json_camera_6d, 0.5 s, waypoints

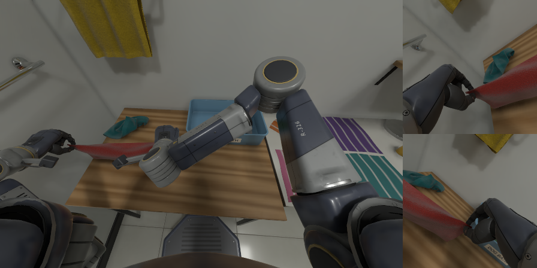R -136 36 516, -9 35 93, -15 -93 33, 0, tips 17 39 123, 16 56 124, 6 45 63, -10 43 56, -22 41 51. L -497 45 514, -11 30 95, 9 95 -29, 0, tips 14 -38 123, 16 -56 124, 6 -45 62, -10 -43 56, -22 -42 51. Base. Head 0 52. Camera 616, 0 -61 -79
{"right": {"position": [-0.136, 0.036, 0.516], "rotation": [-0.985, 0.115, -0.133, -0.153, -0.931, 0.332], "gripper": 0.000, "thumb": [0.017, 0.039, 0.123], "index": [0.016, 0.056, 0.124], "middle": [0.006, 0.045, 0.063], "ring": [-0.010, 0.043, 0.056], "little": [-0.022, 0.041, 0.051]}, "left": {"position": [-0.497, 0.045, 0.514], "rotation": [0.990, -0.053, 0.134, 0.091, 0.951, -0.295], "gripper": 0.000, "thumb": [0.014, -0.038, 0.123], "index": [0.016, -0.056, 0.124], "middle": [0.006, -0.045, 0.062], "ring": [-0.010, -0.043, 0.056], "little": [-0.022, -0.042, 0.051]}, "base": [0.000, 0.000, 0.000], "head": [0.000, 0.908]}

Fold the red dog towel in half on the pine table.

{"right": {"position": [-0.135, 0.095, 0.532], "rotation": [-0.975, 0.154, -0.162, -0.206, -0.903, 0.377], "gripper": 0.000, "thumb": [0.016, 0.046, 0.120], "index": [0.018, 0.048, 0.121], "middle": [0.006, 0.044, 0.063], "ring": [-0.010, 0.043, 0.056], "little": [-0.021, 0.041, 0.051]}, "left": {"position": [-0.496, 0.105, 0.530], "rotation": [0.993, -0.036, 0.115, 0.075, 0.933, -0.352], "gripper": 0.000, "thumb": [0.016, -0.046, 0.120], "index": [0.017, -0.048, 0.121], "middle": [0.006, -0.044, 0.063], "ring": [-0.010, -0.043, 0.055], "little": [-0.021, -0.041, 0.051]}, "base": [0.000, 0.000, 0.000], "head": [0.001, 0.908]}
